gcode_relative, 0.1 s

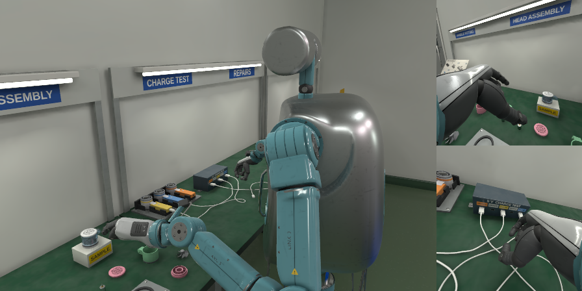R 400 -556 58, 19 29 -94, 75 -66 -6, 11, tips 17 28 106, 17 65 108, 6 43 74. L 469 277 207, 65 -44 -62, -74 -55 -39, 57, tips 15 3 125, 15 -96 125, 7 -44 74. Base. Camera -34 907 656, 34 -90 -26, -94 -34 -2

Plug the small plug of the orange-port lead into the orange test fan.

T1 G91 G1 X-5.2 Y2.5 Z0.0 A-0.2 B-0.1 C4.4 S10.2
T2 G91 G1 X0.0 Y0.0 Z0.0 A0.0 B0.0 C0.0 S57.3
